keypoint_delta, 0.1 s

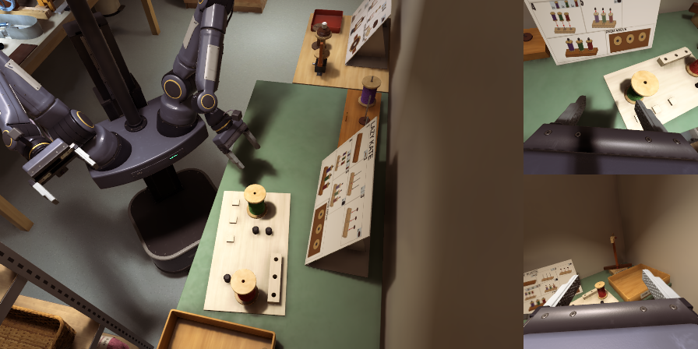R -500 690 504, 78 7 -62, -63 9 -77, 110. L -99 922 754, 55 76 -34, -53 1 -85, 86. Camera 1089, -5 81 59, 100 6 0

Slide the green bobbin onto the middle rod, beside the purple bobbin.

R500500500501500499501500499 L488506453493499496500500491
